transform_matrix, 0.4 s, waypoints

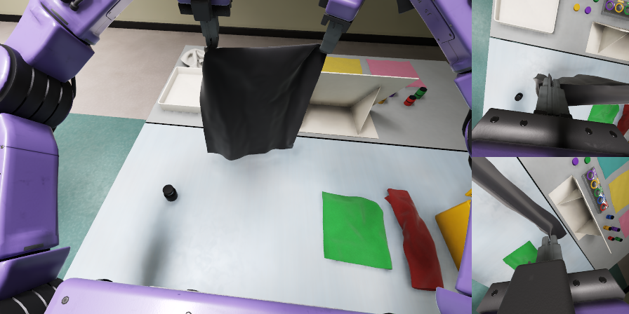R 607 -149 456, 31 -3 -95, 85 -44 29, 2. L 608 109 454, 31 0 -95, -1 -100 0, 3. Base. Head 6 54. Camera 123 7 683, 58 6 -81, 10 -100 0
right matrix: 0.427 0.851 0.307 0.607 0.898 -0.439 -0.032 -0.149 0.107 0.289 -0.951 0.456; gripper: 0.002
left matrix: 0.952 -0.014 0.306 0.608 -0.014 -1.000 -0.001 0.109 0.306 -0.003 -0.952 0.454; gripper: 0.003
base: 0.000 0.000 0.000
head: 0.100 0.950

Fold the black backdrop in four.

right matrix: 0.189 0.894 0.406 0.671 0.981 -0.193 -0.029 -0.156 0.052 0.404 -0.913 0.438
left matrix: 0.913 -0.017 0.408 0.674 -0.016 -1.000 -0.004 0.102 0.408 -0.003 -0.913 0.437; gripper: 0.001
